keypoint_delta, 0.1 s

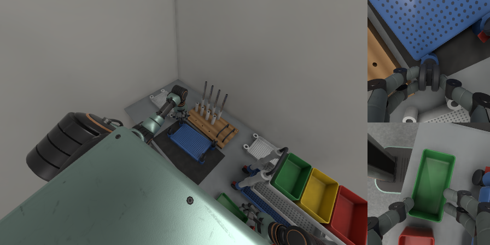R 250 663 -34, -29 93 21, 51 -3 86, 42, tips 0 -30 145, 12 29 147, -12 29 147. L -18 689 518, 2 100 1, -98 3 -19, 22, tips 0 20 145, 12 -19 146, -12 -19 146. Base. Head 37 55. Camera 768, 0 82 57, 100 0 0

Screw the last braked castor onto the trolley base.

R500500500502500504498500496t500500500i500500499m500500500 L504500502519500513488500480t500478491i500518493m500518493 B500500500
